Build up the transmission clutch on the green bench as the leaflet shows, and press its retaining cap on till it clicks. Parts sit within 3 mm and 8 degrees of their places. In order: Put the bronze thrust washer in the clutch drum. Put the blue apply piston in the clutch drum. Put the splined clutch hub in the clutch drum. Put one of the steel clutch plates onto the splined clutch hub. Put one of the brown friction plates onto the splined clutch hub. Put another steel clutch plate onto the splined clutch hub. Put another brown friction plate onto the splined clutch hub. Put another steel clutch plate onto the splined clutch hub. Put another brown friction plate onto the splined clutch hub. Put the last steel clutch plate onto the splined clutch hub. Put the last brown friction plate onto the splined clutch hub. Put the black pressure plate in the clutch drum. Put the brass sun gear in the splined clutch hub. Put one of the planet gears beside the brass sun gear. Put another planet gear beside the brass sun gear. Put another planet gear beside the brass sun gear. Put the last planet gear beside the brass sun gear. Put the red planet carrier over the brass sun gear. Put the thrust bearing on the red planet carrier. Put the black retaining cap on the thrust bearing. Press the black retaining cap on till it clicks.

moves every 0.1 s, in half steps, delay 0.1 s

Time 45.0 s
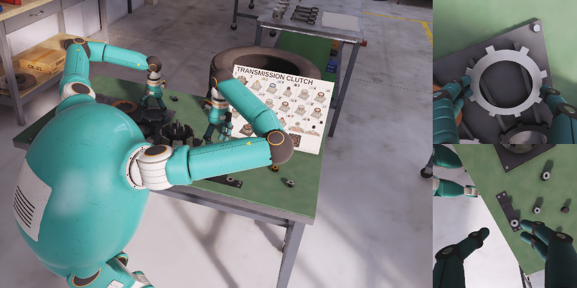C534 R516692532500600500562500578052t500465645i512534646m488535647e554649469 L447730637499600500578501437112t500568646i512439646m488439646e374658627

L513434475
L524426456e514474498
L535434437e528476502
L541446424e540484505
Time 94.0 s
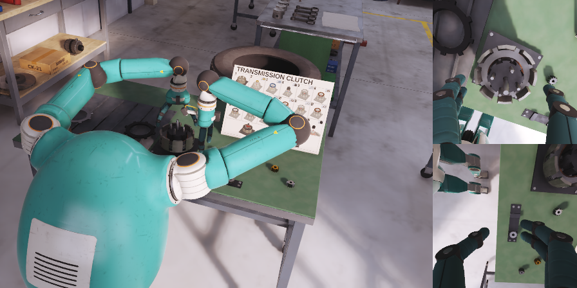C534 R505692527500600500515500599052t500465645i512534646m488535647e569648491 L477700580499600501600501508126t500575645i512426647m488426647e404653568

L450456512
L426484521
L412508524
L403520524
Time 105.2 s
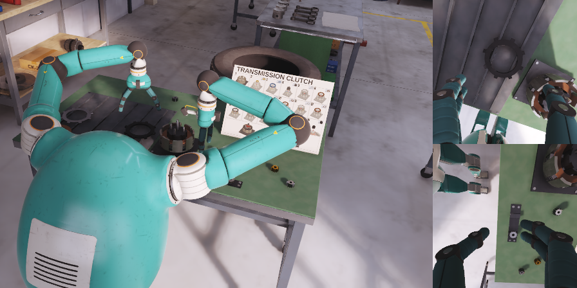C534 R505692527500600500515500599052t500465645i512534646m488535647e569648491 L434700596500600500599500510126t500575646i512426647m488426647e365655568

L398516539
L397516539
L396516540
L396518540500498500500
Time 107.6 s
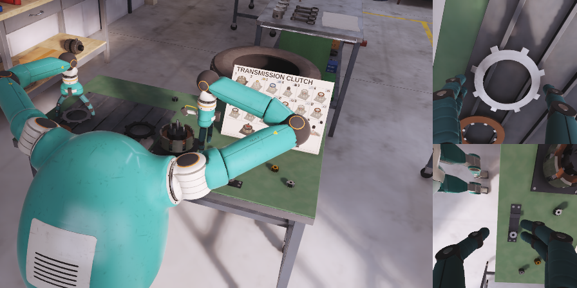C534 R505692527500600500515500599052t500465645i512534646m488535647e569648491 L364729621500600500599500511126t500575646i512426647m488426647e334664553

L500516500
L500508500
L500506500500500500500
L500506500
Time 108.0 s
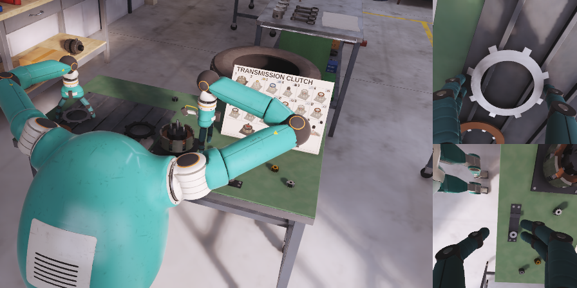C534 R505692527500600500515500599052t500465645i512534646m488535647e569648491 L365731621499600500599501511126t500575646i512426647m488425647e334665553

Lm500501500
Lt500496500i500505500m500505500
Lt500495500m500506500
Li500505500
Lt500494501i500506501m500507501
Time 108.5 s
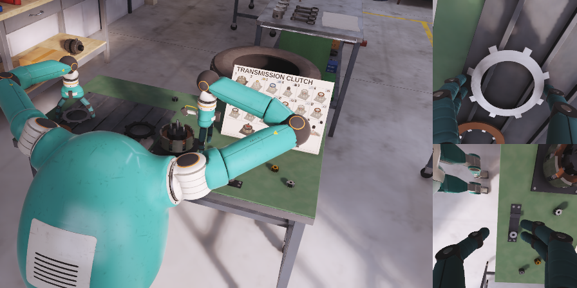C534 R505692527500600500515500599052t500465645i512534646m488535647e569648491 L364731621499600500599501511126t500573645i512428646m488428646e334665553

Li500507501m500507501
Lt500494501i500507501m500508501
Li500507501m500507501
Li500507501m500507501
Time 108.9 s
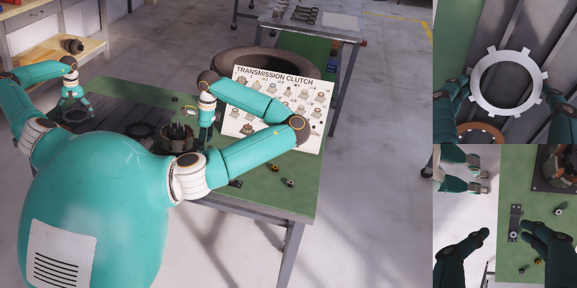C534 R505692527500600500515500599052t500465645i512534646m488535647e569648491 L364731621499600500599501511120t500570645i512432646m488433646e334665553

Lt500501500m500507501
Li500507501m500507501
Lm500507501
Li500506501m500507501
Li500506501m500507501
Li500506501m500507501
Li500506501m500507501
Li500506501m500507501
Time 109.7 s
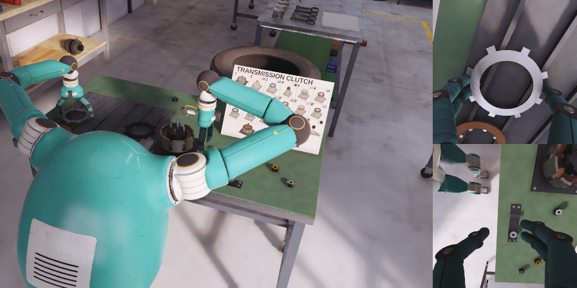C534 R505692527500600500515500599052t500465645i512534646m488535647e569648491 L364731621498600500599502511116t500571645i512438646m488438646e334665553

Li500506501m500502501
Li500506501m500502501
Lt500493501i500504501m500505501
Lt500488503i500508502m500510502
Lt500483503i500512502m500515502
Lt500484503i500514502m500516502
L502506501i500515502m500516502
L502492501
L504474500m500516502
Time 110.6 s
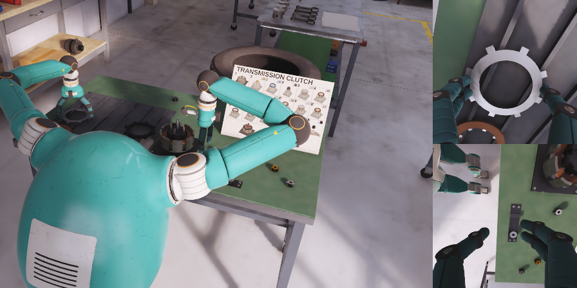C534 R505692527500600500515500599052t500465645i512534646m488535647e569648491 L364730621499600500599501511112t500568646i512439646m488439646e334665553

L516442494
L533420486
L556426477
L579446472
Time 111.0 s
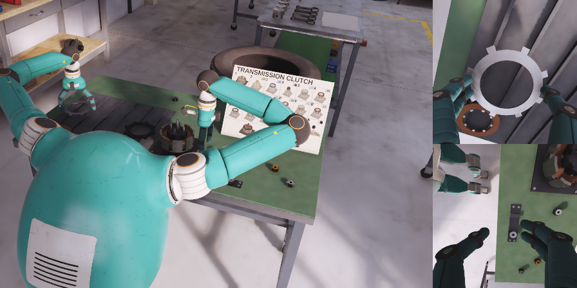C534 R505692527500600500515500599052t500465645i512534646m488535647e569648491 L369718619499600500599500511112t500568646i512439647m488440647e334661553

L592466467e522486514
L597476465498500499500e528490520
L601480462e532492521
L601480462e538492524
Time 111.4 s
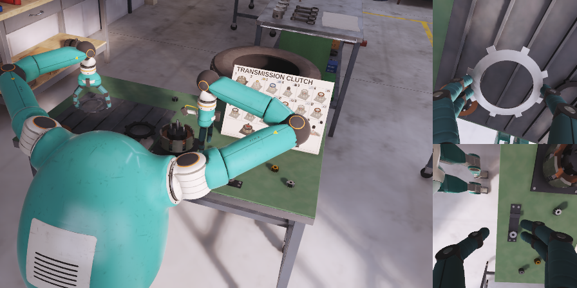C534 R505692527500600500515500599052t500465645i512534646m488535647e569648491 L392710611499600500599500511112t500568646i512439647m488440647e340658557

L600478464
L600480464
L600480464
L598480463
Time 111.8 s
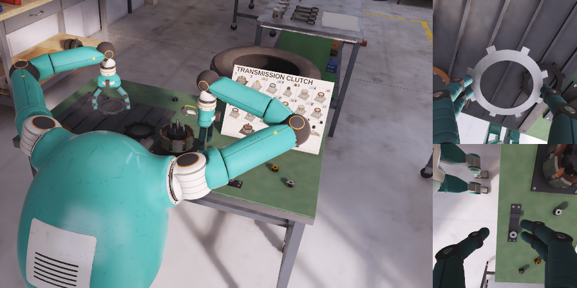C534 R505692527500600500515500599052t500465645i512534646m488535647e569648491 L410706604499600500599501511112t500568646i512439647m488440647e348657561

L598482463498500499500
L600480464
L597480465
L598480463
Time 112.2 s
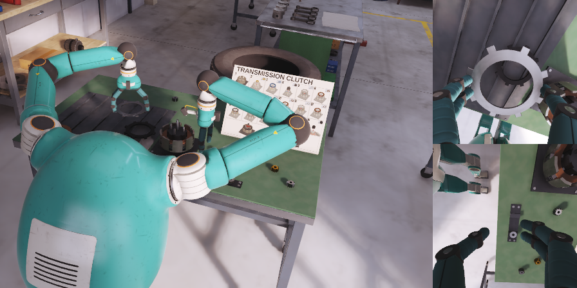C534 R505692527500600500515500599052t500465645i512534646m488535647e569648491 L434702596499600500599501511112t500568646i512439647m488440647e366655568

L598480463
L598480463e583482507
L600480464
L600480464t500483503i500512501m500513501
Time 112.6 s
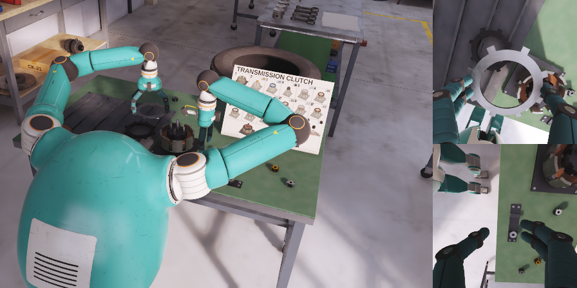C534 R505692528500600500515500599052t500465645i512534646m488535647e569648491 L453698589499600500599501511112t500568646i512439647m488440647e379653570

L595490464
L589500468499500497500
L569528474
L548552482
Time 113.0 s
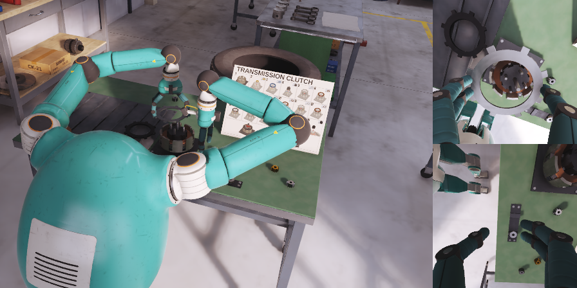C534 R505692527500600500515500599052t500465645i512534646m488535647e569648491 L474698581500600500599500511112t500568646i512439646m488440646e401652569

L524552491
L508536497
L500516500
hold
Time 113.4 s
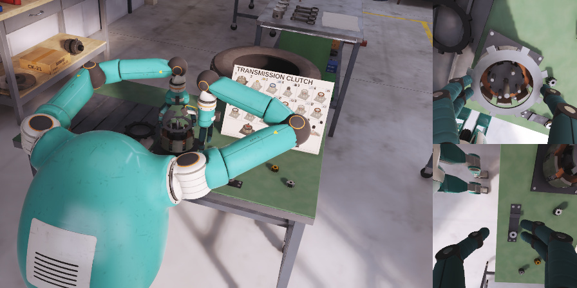C534 R505692528500600500515500599052t500465645i512534646m488535647e569648491 L477706580500600500599500511112t500568646i512439646m488440646e403656569

hold
hold
L501510498501502503500
L499520497503504503500
L499524497503504503500
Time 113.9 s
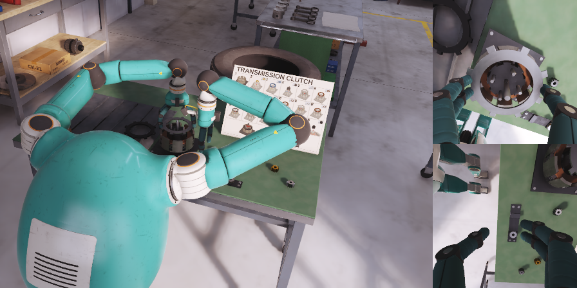C534 R505692527500600500515500599052t500465645i512534646m488535647e569648491 L477709580499600501600501510112t500568646i512439646m488440646e404658569

L501522498
L501512498502500501500
L500504500
hold
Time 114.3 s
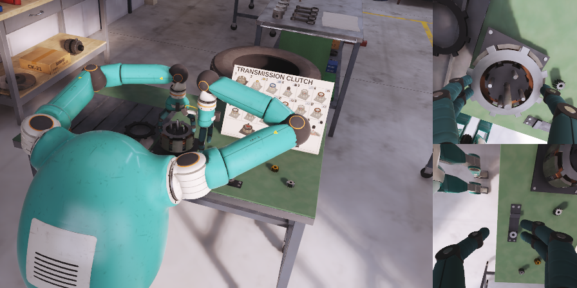C534 R505692527500600500515500599052t500465645i512534646m488535647e569648491 L477712580498600502600502509112t500568646i512439646m488440646e404659569

hold
Lt500487502i500509501m500510501
Lt500496501i500503501m500503501
Lt500501500i500499500m500499500
Lt500502500i500498500m500498500
Lt500503500i500497500m500497500
Lt500504500i500496500m500496500
Lt500506500i500489500m500488500
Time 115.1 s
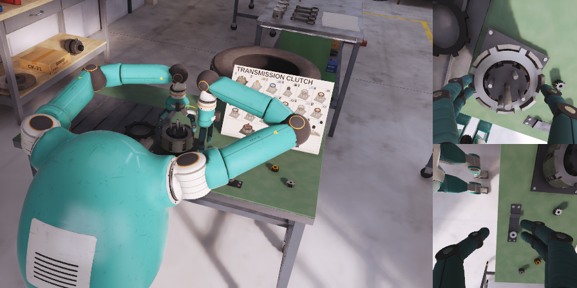C534 R505692527500600500515500599052t500465645i512534646m488535647e569648491 L477712580498600502600502509118t500572645i512436646m488437646e404659569

Lt500504500
Lt500501500
hold
hold
hold
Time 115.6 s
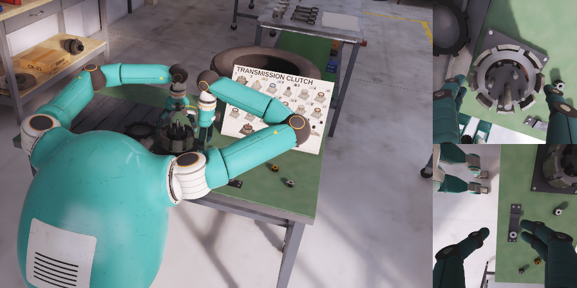C534 R505692527500600500515500599052t500465645i512534646m488535647e569648491 L477712580498600502600502509126t500575645i512426646m488426646e404659569

L500486500
L500466500
L500440500
L494428499
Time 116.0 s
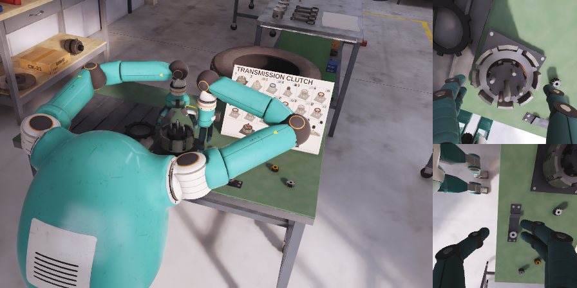C534 R505692527500600500515500599052t500465645i512534646m488535647e569648491 L477705580498600502600502509126t500575645i512426646m488426646e404655568

L475434506
L449452514
L426480521
L412504524
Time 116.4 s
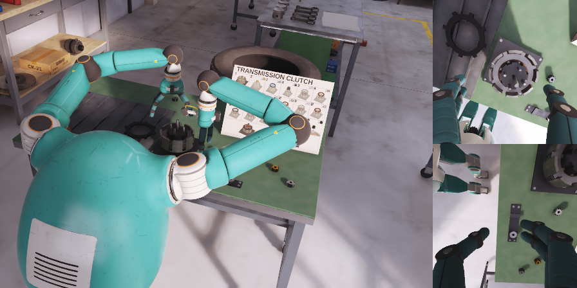C534 R505692527500600500515500599052t500465645i512534646m488535647e569648491 L467694582498600502600501509126t500575645i512426646m488426646e396650569

L403514524
L400514527
L398516526
L396518525e405504487
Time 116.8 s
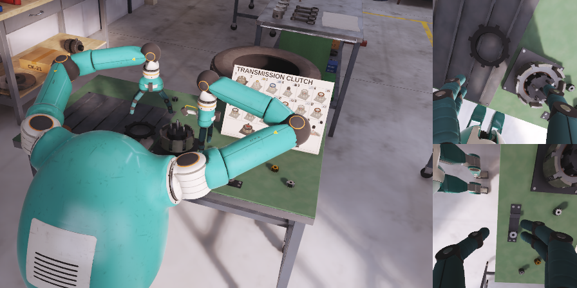C534 R505692527500600500515500599052t500465645i512534646m488535647e569648491 L446698588498600502600501509126t500575645i512426646m488426646e375653570

L397516523498498499500
L397514519
L397516514
L396516512
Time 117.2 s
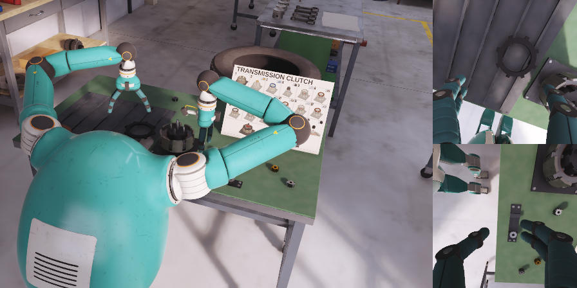C534 R505692527500600500515500599052t500465645i512534646m488535647e569648491 L424701592499600501600501510126t500575645i512426646m488426646e355654564

L395516509
L395516505
L394516500500500500500
L396516496
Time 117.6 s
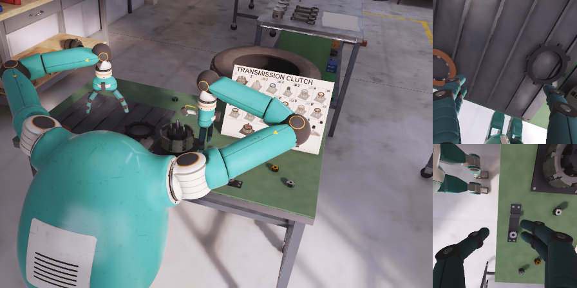C534 R505692527500600500515500599052t500465645i512534646m488535647e569648491 L401705593499600501600501510126t500575645i512426646m488426646e338655554

L396516492500498500500
L396514488
L396514488
L397514486
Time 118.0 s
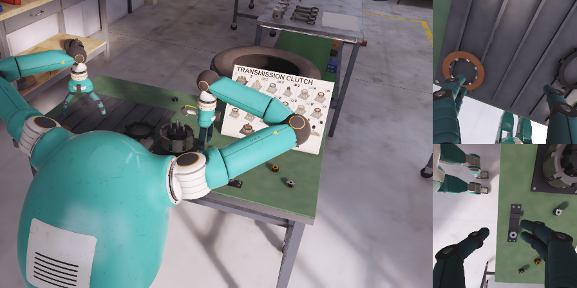C534 R505692527500600500515500599052t500465645i512534646m488535647e569648491 L379708590500600501599500511126t500575645i512426646m488426646e323653540

L398516487
L403516486
L417520489
L435524492
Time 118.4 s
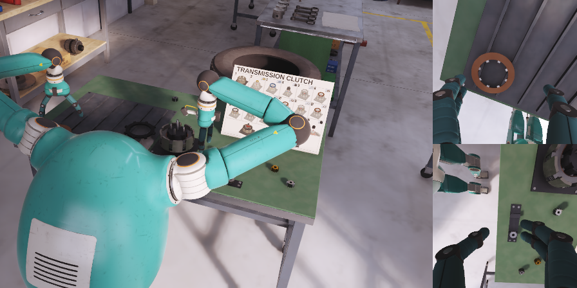C534 R505692527500600500515500599052t500465645i512534646m488535647e569648491 L358712587500600500599500511126t500575645i512426646m488426646e316649526

L464528497
L486526498
L496516498
L500506500500498500500
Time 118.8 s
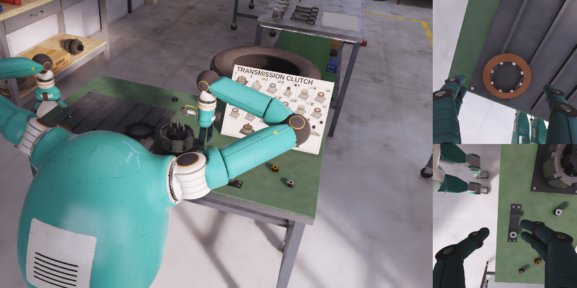C534 R505692527500600500515500599052t500465645i512534646m488535647e569648491 L353717587500600500599500511126t500575645i512426646m488426646e315648523

hold
L500500500
L500500500500502500500
L500506500500512500500
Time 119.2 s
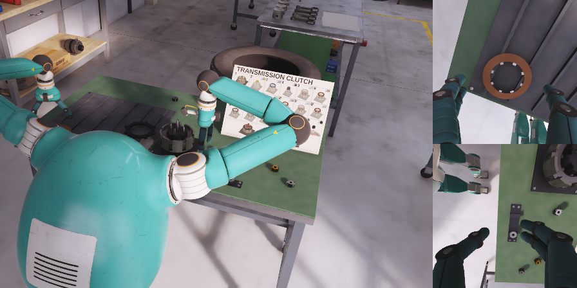C534 R505692527500600500515500599052t500465645i512534646m488535647e569648491 L353717587500600500599500511126t500575645i512426646m488426646e315648524

L503514499500526500500
L503524497500550500500
L504530495502570501500
L502534495502580501500
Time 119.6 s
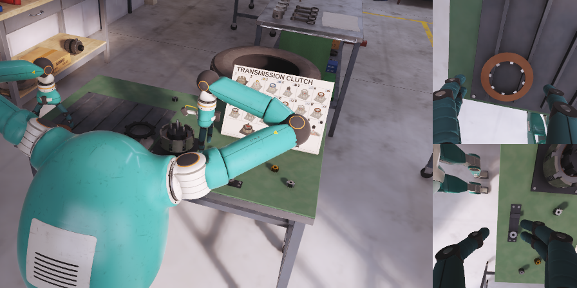C534 R505692527500600500515500599052t500465645i512534646m488535647e569648491 L354722586500600500597500477126t500575645i512426646m488426646e315649524

L502534495501578503500
L503534497500556500500
L503534499500530500500
L500528500500512500500
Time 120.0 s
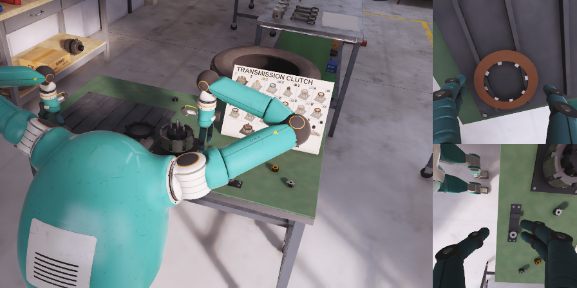C534 R505692527500600500515500599052t500465645i512534646m488535647e569648491 L355728586500600500580500440126t500575645i512426646m488426646e315650525

L500520500
L497510501
hold
hold
Lt500499501
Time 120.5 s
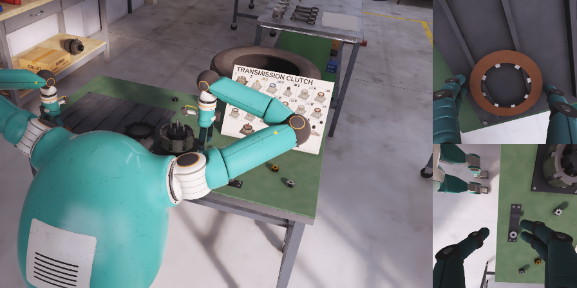C534 R505692527500600500515500599052t500465645i512534646m488535647e569648491 L355731586500600501578501438126t500576645i512426646m488426646e315651526

Lt500494501i500505500m500505500
Lm500506500
Li500506500
Lt500494501i500506501m500507501
Lt500494501i500507501m500507501
Lt500494501i500507501m500507501
Lt500494501m500507501
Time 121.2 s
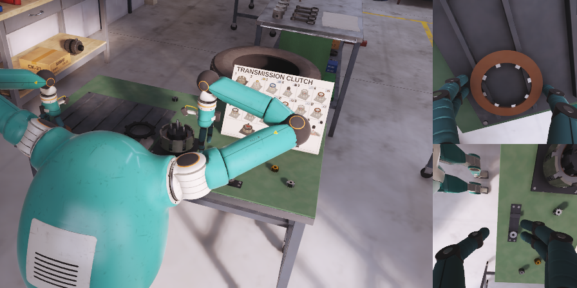C534 R505692527500600500515500599052t500465645i512534646m488535647e569648491 L355731586500600501578501438122t500571645i512432646m488432646e315651526

Li500506501m500507501
Lt500495501i500506501m500507501
Lt500495501
Lt500494500i500506500m500507500
L501506498
Lt500499501i500501501m500507501
Lt500496502i500504501m500504501
Lt500490503i500508502m500508502
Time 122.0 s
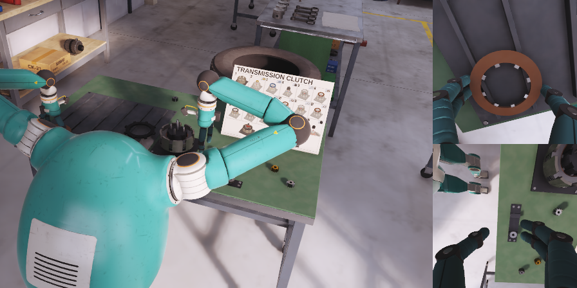C534 R505692527500600500515500599052t500465645i512534646m488535647e569648491 L355731586499600501578501438113t500568645i512437646m488438646e315651526

Lt500484503i500512502m500511502
L500504500t500483503i500513502m500513502
L500490500t500483503i500514502m500514502
L504472500
L521450498
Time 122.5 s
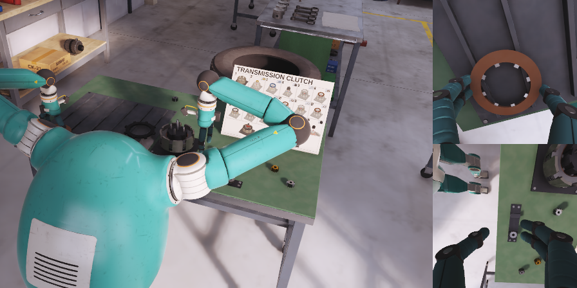C534 R505692528500600500515500599052t500465645i512534646m488535647e569648491 L355728586500600500578500438110t500566646i512438647m488439646e315650525

L544440496
L572448496
L589466497
L600476497
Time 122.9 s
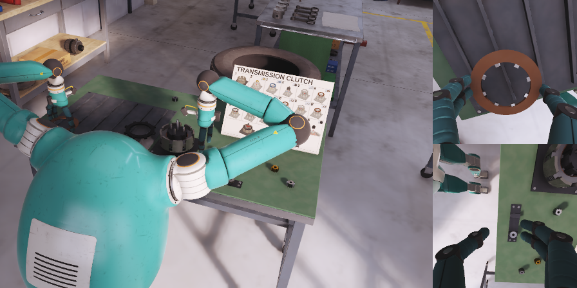C534 R505692527500600500515500599052t500465645i512534646m488535647e569648491 L368718585499600501578501438110t500567646i512439647m488440646e317651531

L605476495498500499500
L608476494
L606478494e554520573
L605478495e561510568
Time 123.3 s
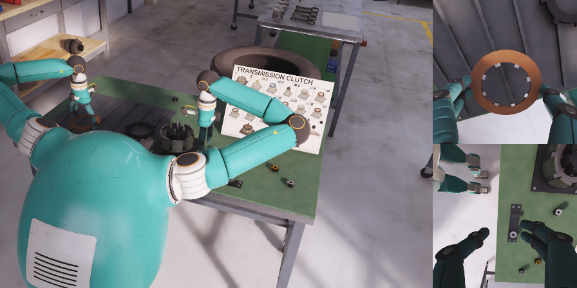C534 R505692527500600500515500599052t500465645i512534646m488535647e569648491 L391713584499600500579501438110t500567646i512439647m488440646e327657545

L605476495
L606478494
L605476495
L605476495499502497500
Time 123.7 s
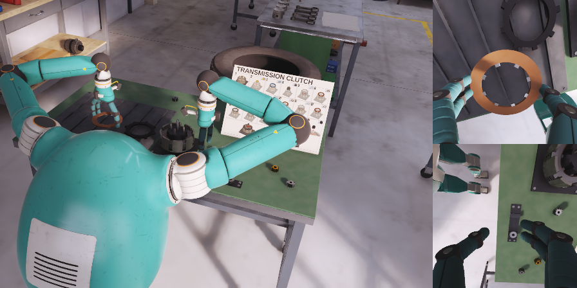C534 R505692527500600500515500599052t500465645i512534646m488535647e569648491 L411708583499600501579501438110t500567646i512439647m488440646e339659556

L605476495
L604476495
L604476495500500500500e601486533
L605476495
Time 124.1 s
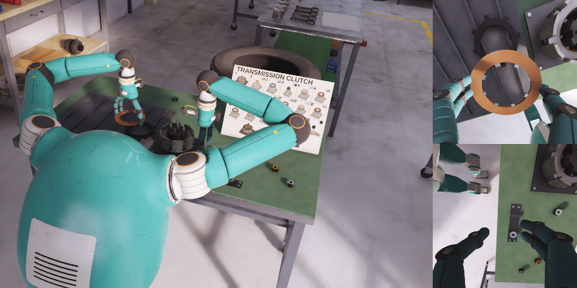C534 R505692527500600500515500599052t500465645i512534646m488535647e569648491 L433703582500600500578500437110t500567646i512439647m488440646e359659567

L605476495
L605476495
L604478495
L604484495
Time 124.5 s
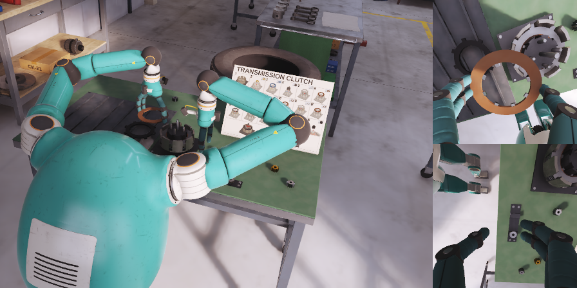C534 R505692527500600500515500599052t500465645i512534646m488535647e569648491 L459697581500600500578500438110t500567646i512439647m488440646e387656571

L597496496
L576524497
L554550498
L527552499
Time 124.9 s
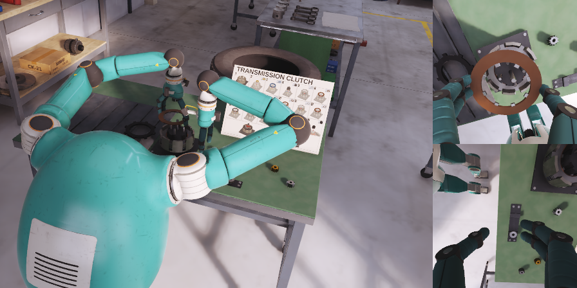C534 R505692527500600500515500599052t500465645i512534646m488535647e569648491 L476702580500600500578500437110t500567646i512439647m488440646e403657569

L509536500
L500518500
hold
hold
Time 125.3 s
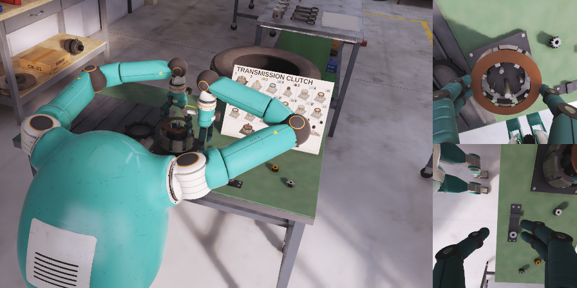C534 R505692527500600500515500599052t500465645i512534646m488535647e569648491 L477707580500600500578500437110t500567646i512439647m488440646e404660569

hold
L501510498
L502520496
L501522498502502501500
L500518500
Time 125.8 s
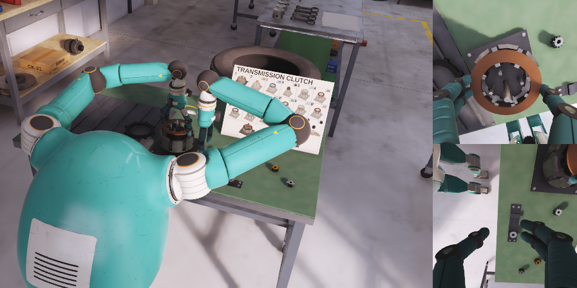C534 R505692527500600500515500599052t500465645i512534646m488535647e569648491 L477710580500600501578501437110t500567646i512439647m488440646e404661570

L499512497
hold
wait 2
Lt500492501i500506501m500506501
Lt500499500i500500501m500500501
